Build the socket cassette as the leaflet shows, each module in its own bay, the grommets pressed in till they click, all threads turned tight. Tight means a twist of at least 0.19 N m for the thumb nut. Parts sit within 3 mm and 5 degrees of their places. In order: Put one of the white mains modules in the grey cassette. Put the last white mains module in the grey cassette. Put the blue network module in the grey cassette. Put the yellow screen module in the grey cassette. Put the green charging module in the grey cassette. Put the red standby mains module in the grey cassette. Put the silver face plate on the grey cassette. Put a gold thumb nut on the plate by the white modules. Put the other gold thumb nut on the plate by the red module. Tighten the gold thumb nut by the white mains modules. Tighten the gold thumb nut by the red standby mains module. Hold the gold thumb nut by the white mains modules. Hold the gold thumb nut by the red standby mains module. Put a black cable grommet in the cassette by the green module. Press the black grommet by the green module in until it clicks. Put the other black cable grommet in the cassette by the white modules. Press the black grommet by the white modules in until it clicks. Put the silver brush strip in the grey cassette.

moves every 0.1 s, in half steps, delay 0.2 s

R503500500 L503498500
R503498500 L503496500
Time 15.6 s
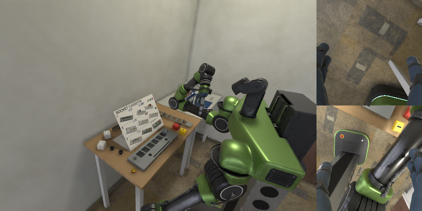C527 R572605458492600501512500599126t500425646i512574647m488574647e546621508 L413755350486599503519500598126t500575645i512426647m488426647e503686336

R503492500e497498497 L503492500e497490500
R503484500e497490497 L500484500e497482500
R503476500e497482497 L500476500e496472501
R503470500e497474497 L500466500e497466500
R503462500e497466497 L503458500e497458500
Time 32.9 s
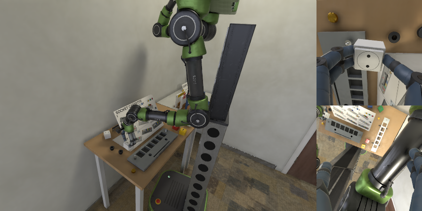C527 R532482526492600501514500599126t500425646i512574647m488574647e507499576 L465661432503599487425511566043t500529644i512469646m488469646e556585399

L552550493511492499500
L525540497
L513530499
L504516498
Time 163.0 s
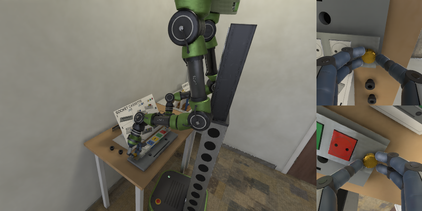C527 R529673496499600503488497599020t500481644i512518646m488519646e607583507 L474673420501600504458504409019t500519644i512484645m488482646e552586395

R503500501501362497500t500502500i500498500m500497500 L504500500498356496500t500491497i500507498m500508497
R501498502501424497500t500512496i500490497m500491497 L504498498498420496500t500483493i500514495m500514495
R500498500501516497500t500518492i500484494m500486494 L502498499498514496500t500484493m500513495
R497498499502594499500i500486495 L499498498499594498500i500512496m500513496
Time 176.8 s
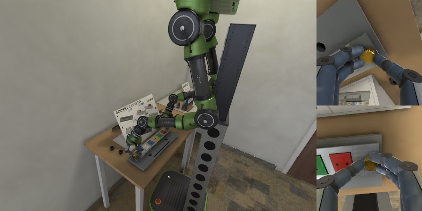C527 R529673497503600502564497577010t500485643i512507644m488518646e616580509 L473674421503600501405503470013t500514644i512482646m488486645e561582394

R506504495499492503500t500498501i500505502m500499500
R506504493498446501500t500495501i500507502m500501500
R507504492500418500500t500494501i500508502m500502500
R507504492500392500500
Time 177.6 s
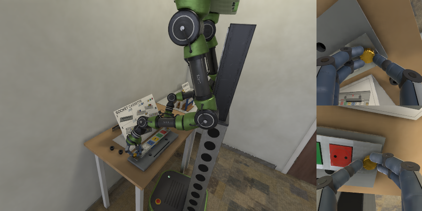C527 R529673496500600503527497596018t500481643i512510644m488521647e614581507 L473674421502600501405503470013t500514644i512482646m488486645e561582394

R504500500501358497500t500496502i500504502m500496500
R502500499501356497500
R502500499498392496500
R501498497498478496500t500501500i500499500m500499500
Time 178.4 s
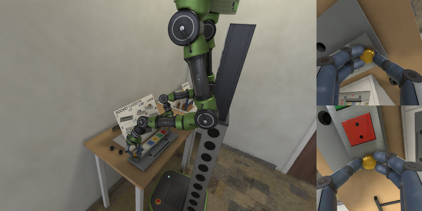C527 R530673496499600502448498585017t500481644i512514646m488516645e602585509 L473674421503600501405503470013t500514644i512482646m488486645e561582394

R499498498500642500500t500511495i500491497m500491497
R499498498501642502500t500516492i500486494m500487494
R497498499501634502500i500488495m500487495 Li500527486
R500498500501618502500t500515494i500489495m500484494
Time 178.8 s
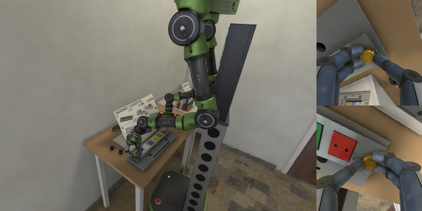C527 R529673496502600503518497598015t500482644i512513646m488516646e609583507 L473674421502600501405503470013t500514644i512482646m488486645e561582394

R504498500501600502500i500491496m500482493
R505500497501582502500t500510497i500494498m500484494
R506502495499536503500t500503499i500501501m500493498
R506502495499482503500t500497501i500505502m500500499
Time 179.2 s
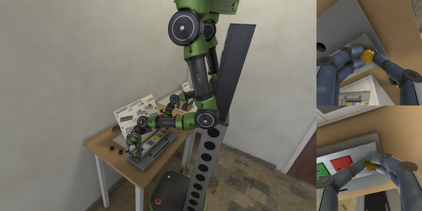C527 R529672497503600502579496561008t500487642i512505643m488519647e618578513 L473674421502600501405503470013t500514644i512483646m488486645e561582394

R507504492500440500500t500495501i500507502m500501500
R506502493501434502500t500495501i500508502m500501500
R506502493500456500500m500501500
hold
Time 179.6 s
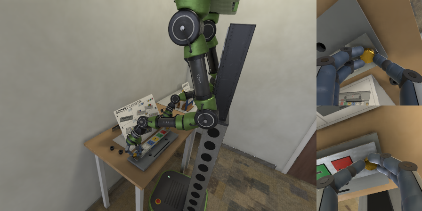C527 R529672497502600502571497571012t500484643i512507643m488520647e618578511 L473674421502600501405503470013t500514644i512483646m488486645e561582394

Rt500501500i500505502
Ri500506502m500500499
hold
R507504497500472500500i500507503
R508504498502428499500
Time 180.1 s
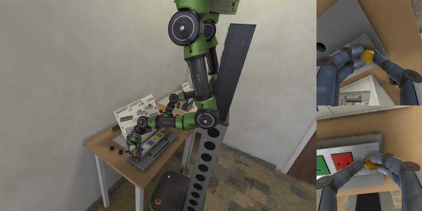C527 R528672496501600502561498579015t500483643i512510644m488521647e617579509 L473674421502600501405503470013t500514644i512483646m488486645e561582394

R508504498502388499500i500507503
R507502497500364500500
R504500498499358498500
R504500500499356498500t500502499i500497499
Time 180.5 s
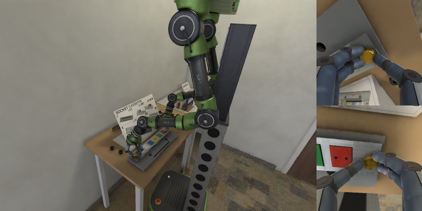C527 R529673496501600503533497594019t500482643i512515646m488521646e613581507 L473674421502600501405502470013t500514644i512483646m488486645e561582394

R503500501501356497500t500495502i500499500m500496500
R505500502501356497500i500499500
R503500501501406497500
R502498499499496498500m500501500
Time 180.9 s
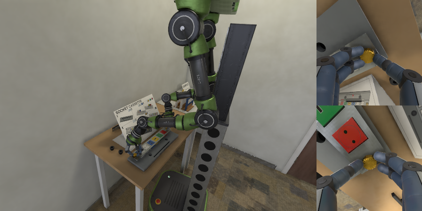C527 R530673496498600502452497588020t500481644i512516646m488521646e603585508 L473674421502600501405503470013t500514644i512483646m488486645e561582394

R501498497499580498500t500507498i500494498m500496499
R501498497499626498500t500514495i500489496m500491497
R498498496500638500500t500519492i500485494m500487495
R499498498500642500500t500516494
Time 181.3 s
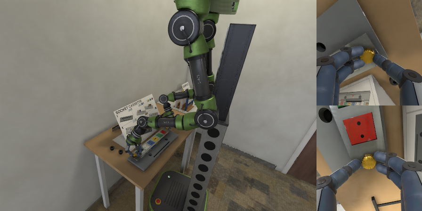C527 R530673496498600502435497576021t500478645i512516646m488518646e600586509 L473674421503600501405503470013t500514644i512483646m488486645e561582394

R499500498500644500500m500489496
R503500501500644500500i500490496m500487495
R504502500500632500500t500506498i500496499m500487496
R506506499501614502500t500502501m500491498 Lt500476489i500528486m500517493
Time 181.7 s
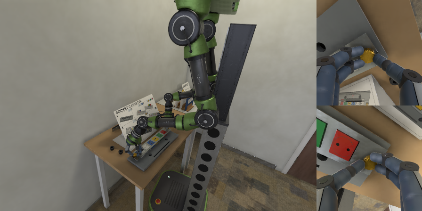C527 R529672496501600503511497599009t500486642i512508644m488517645e610582507 L473674421502600501405503470013t500514644i512483646m488486645e561582394

R508506498501598502500t500498502i500504502m500494499
R507506497501576502500m500497500
R507508497500526500500t500499500i500502501m500499500
R506508495500472500500m500501500
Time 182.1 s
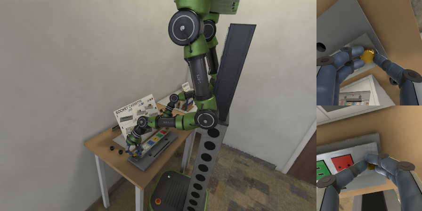C527 R528672497503600502573497568003t500489641i512502642m488517646e618578511 L473674421502600501405503470013t500515644i512483646m488486645e561582394

R506508495500434500500t500498500i500504501m500502500
R507508492500406500500t500496500i500506501m500504500
R508508494498382501500m500503500
R508506494497366499500m500502500
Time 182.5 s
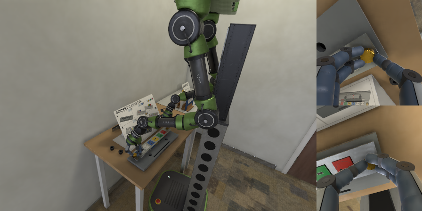C527 R529672497502600502573497569004t500489641i512503642m488517645e618578511 L473674421502600501405502470013t500515644i512483646m488486646e561582394

R511506495499358498500t500497501i500504501m500499500
R509506496499356498500i500502501
R508504498501356497500t500493504i500508504m500501501
R509506500501356497500t500494506m500498502
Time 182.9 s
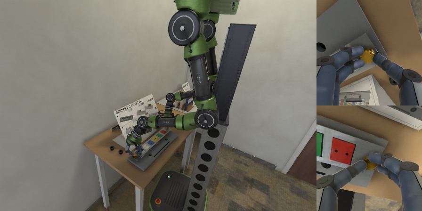C527 R529672496499600503510497599010t500487640i512508643m488520645e610582506 L473674421502600501405502470013t500515644i512483646m488486646e561582394

R509506500501358497500i500506503m500497501
R510508502500422496500t500496504m500496500
R510510502502510495500t500495503i500499500m500498500
R508510503503568496500t500502500i500492498m500494498
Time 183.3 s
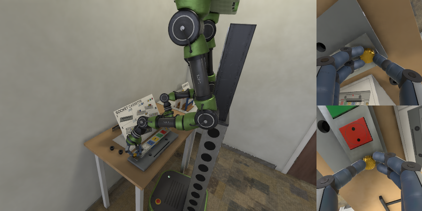C527 R529671495496600501426497568013t500486643i512515647m488518647e598586510 L473674421502600501405503470013t500514644i512483646m488486646e561582394

R508510503502576499500t500509497i500488496m500489496
R504510503502562499500t500509496i500489495m500488495
R501510502500552500500t500506498i500491496m500492497
R503510501502548499500t500504499i500493497m500494498
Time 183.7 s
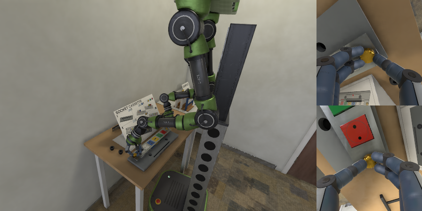C527 R530672496499600502445498584007t500488642i512511646m488514646e601585509 L473673421502600501405502470013t500515644i512483646m488486646e561582394

R502510499500548500500i500494498
R503510501502570499500
R503510501503600501500
R503510501503628501500t500503500m500495499
